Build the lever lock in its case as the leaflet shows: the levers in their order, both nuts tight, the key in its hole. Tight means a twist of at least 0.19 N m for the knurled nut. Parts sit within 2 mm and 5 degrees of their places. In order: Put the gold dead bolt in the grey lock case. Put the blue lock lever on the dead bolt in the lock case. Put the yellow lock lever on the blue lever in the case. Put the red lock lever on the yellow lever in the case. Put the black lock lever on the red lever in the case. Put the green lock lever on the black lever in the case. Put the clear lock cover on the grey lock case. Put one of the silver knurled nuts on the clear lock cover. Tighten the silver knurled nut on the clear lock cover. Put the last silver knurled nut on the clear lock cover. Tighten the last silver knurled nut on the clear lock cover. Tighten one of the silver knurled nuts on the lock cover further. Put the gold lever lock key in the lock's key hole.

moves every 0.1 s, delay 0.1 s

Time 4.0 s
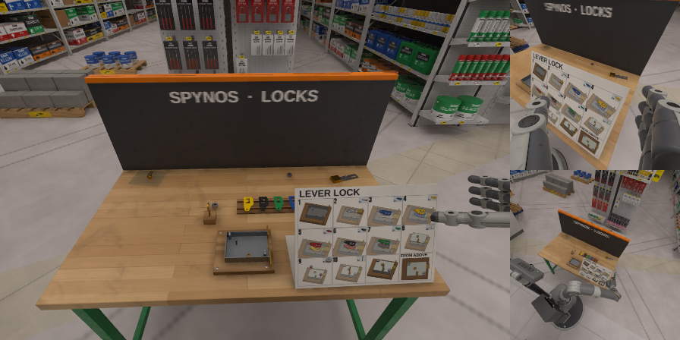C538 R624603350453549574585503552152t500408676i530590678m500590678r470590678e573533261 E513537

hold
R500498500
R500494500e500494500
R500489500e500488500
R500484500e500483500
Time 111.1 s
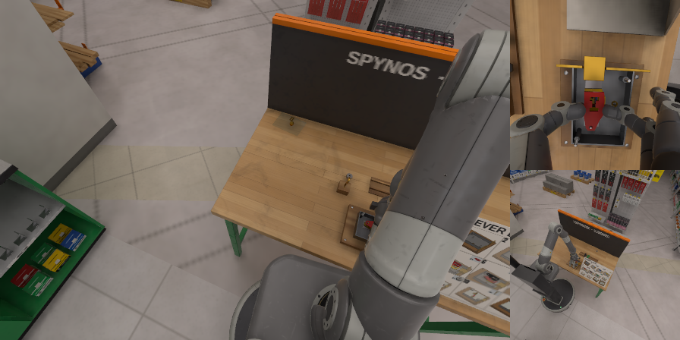C558 R612709320512599495462500408026t500473658i530601673m500522661r470601674e574547309 E517558

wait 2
Rt500502499m500497498
Rt500501500m500499500
Rt500498500m500502500
Rt500497500m500503500
Rt500495500i500502499m500506500r500502499
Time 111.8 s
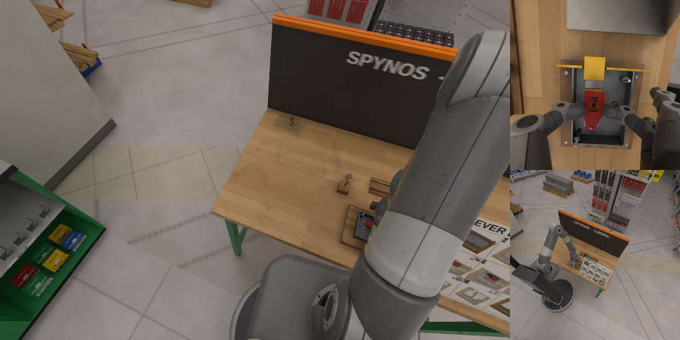C558 R612709320512599495462500408027t500472658i530601673m500523661r470601674e574547309 E517558

Rt500497500i500512493m500506500r500512492
Ri500516490r500516490
Ri500516489r500516489
Ri500512491r500512491
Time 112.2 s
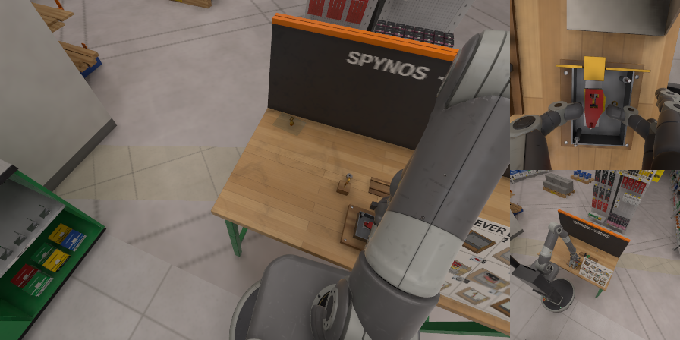C558 R612709320512599495462500408037t500469658i530614666m500529661r470613666e574547309 E517558

Ri500508493m500500499r500508493
Rr500506495
hold
hold
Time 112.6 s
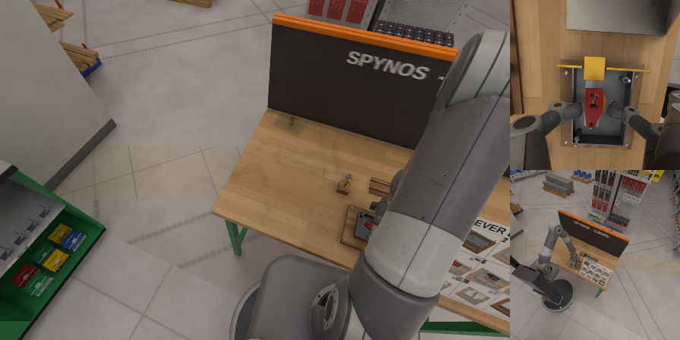C558 R612709320512599495462500408037t500469658i530623658m500529660r470624657e574547309 E517558

R500498500i500501499
R500495500
R500488501
R502481502500498500500
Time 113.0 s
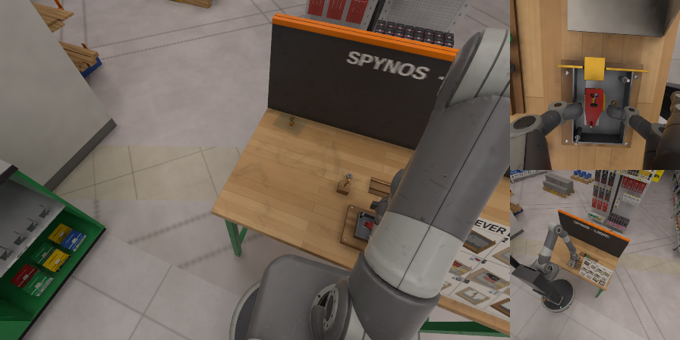C558 R612706320512599495462500408037t500469658i530624657m500529660r470625657e572545308 E517558

R506477507502492499500
R512476513504484499500
R519479521505476497500
R525483527507469495500
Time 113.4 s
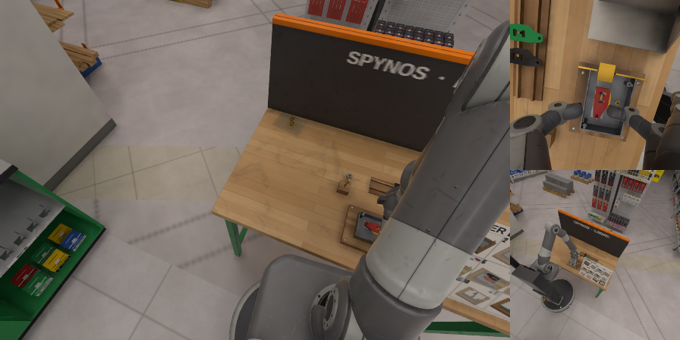C558 R617696326515599503485506401037t500469658i530624657m500529660r470625657e572539299 E517558

R528489532506464493500
R531494534503462493500
R531501537498462495500e536513495
R532508538494462497500e539521502
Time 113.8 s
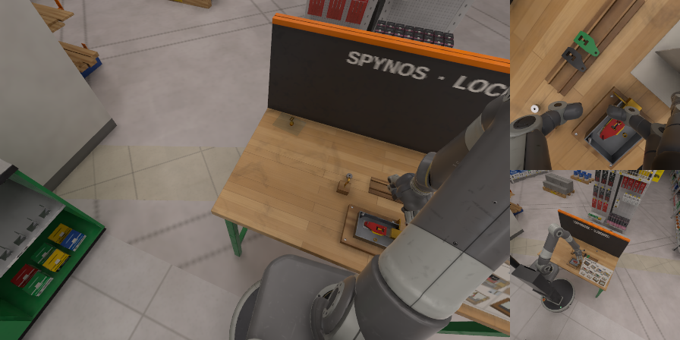C558 R630693341518597516541507409037t500469658i530624657m500529660r470625657e585540294 E517558

R532514537490462501500e541530510
R530518536486464504500e540539516
R526520531487469504500
R521520525490475504500
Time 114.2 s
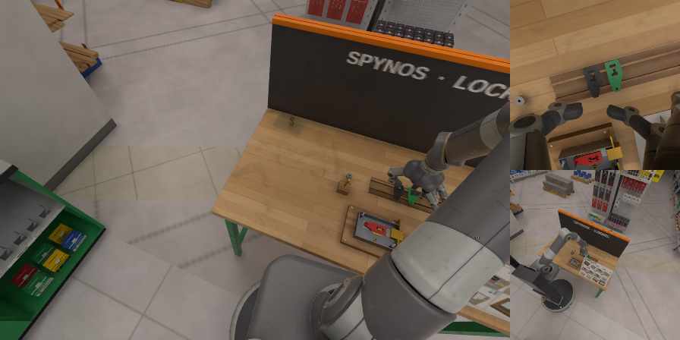C558 R643701356508600505582496444037t500469658i530624657m500529660r470625657e601556300 E517558

R514517517494483504500
R508515510497490502500
R503511505499496501500
R500506502500499500500
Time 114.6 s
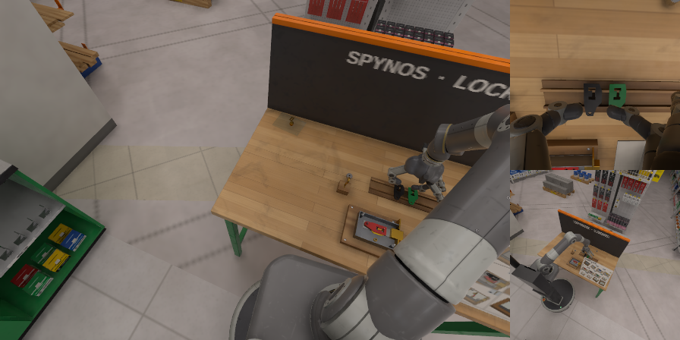C558 R647707361503600499591497460037t500469658i530624657m500529660r470625657e607567305 E517558

R500503500
hold
hold
hold
hold
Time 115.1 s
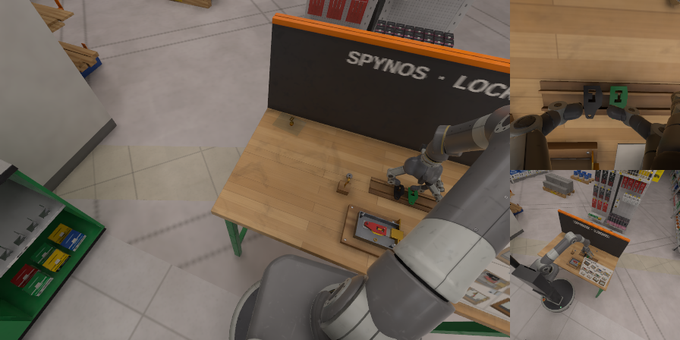C558 R648708361503600499591497460037t500469658i530624657m500529660r470625657e608568305 E517558

R499502500t500499500m500501500
R499506500
R499511500500499500500
R499514500
R499514500
